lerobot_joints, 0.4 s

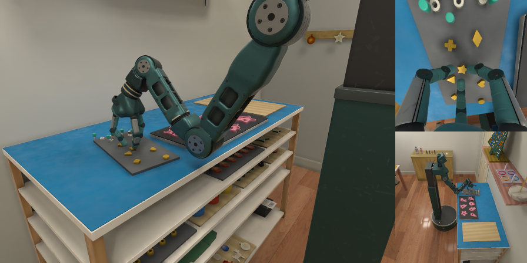R joints -9 24 118 23 -106 158, 489 104 818, 0 1 -100, -72 -69 0, 28, tips 0 -23 153, 19 11 153, -19 11 153. Torso joints 526. Base. Camera -139 509 1115, 61 -71 -34, -76 -65 -1
{"j1.pos": -8.5, "j2.pos": 24.4, "j3.pos": 117.5, "j4.pos": 23.0, "j5.pos": -106.0, "j6.pos": 158.3, "grip.pos": 19, "thumb_x.pos": 0.0, "thumb_y.pos": -22.6, "thumb_z.pos": 152.6, "index_x.pos": 19.3, "index_y.pos": 11.1, "index_z.pos": 152.8, "middle_x.pos": -19.2, "middle_y.pos": 11.1, "middle_z.pos": 152.8, "t1.pos": 526.5, "forward.pos": 0.0, "left.pos": 0.0, "turn_left.pos": 0.0}

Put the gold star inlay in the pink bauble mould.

{"j1.pos": -8.6, "j2.pos": 24.8, "j3.pos": 116.7, "j4.pos": 22.6, "j5.pos": -105.5, "j6.pos": 158.5, "grip.pos": 19, "thumb_x.pos": 0.0, "thumb_y.pos": -22.8, "thumb_z.pos": 152.2, "index_x.pos": 19.6, "index_y.pos": 10.8, "index_z.pos": 153.0, "middle_x.pos": -19.6, "middle_y.pos": 10.8, "middle_z.pos": 153.0, "t1.pos": 526.5, "forward.pos": 0.0, "left.pos": 0.0, "turn_left.pos": 0.0}
